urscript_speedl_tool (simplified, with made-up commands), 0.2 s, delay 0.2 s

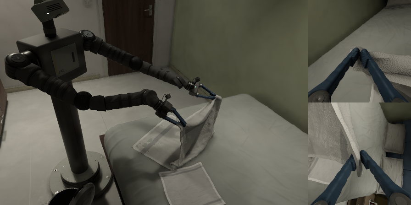R 195 776 905, 80 56 -22, 49 -82 -29, 2. L 434 778 1210, 93 30 -22, -34 47 -82, 3. Camera 1717, 3 57 82, 100 -4 0

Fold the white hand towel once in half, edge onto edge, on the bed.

right: speedl(in_tool([0.023, -0.271, -0.006, 0.11, -0.08, 0.11]), a=5)
right: rq_move(255)
left: speedl(in_tool([-0.236, 0.065, -0.043, -0.31, -0.62, 0.02]), a=5)
left: rq_move(245)
